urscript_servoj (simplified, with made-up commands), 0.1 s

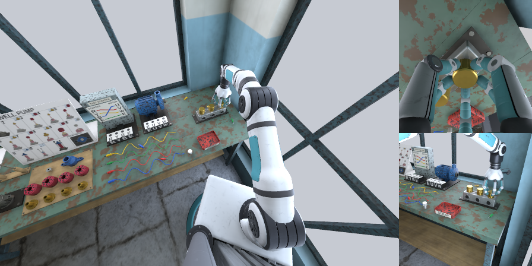R joints -23 60 55 0 64 169, 716 274 95, 0 0 -100, -84 -55 0, 39, tips 0 -28 148, 26 -9 147, 16 22 147, -16 23 148, -27 -9 147. Torso joints 630. Base. Head 18 58. Camera 9 210 811, 50 16 -85, 31 -95 0
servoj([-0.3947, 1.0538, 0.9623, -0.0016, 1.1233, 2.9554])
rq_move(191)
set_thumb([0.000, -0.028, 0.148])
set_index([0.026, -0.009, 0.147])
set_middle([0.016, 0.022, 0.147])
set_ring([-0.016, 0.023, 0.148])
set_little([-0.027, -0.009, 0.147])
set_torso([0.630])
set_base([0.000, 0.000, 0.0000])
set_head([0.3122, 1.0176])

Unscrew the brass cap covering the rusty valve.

servoj([-0.3942, 1.0544, 0.9639, -0.0021, 1.1233, 2.9554])
rq_move(217)
set_thumb([0.000, -0.014, 0.141])
set_index([0.010, -0.004, 0.139])
set_middle([0.006, 0.008, 0.138])
set_ring([-0.005, 0.008, 0.139])
set_little([-0.012, -0.004, 0.139])
set_base([0.000, 0.000, -0.0001])
set_head([0.3109, 1.0149])
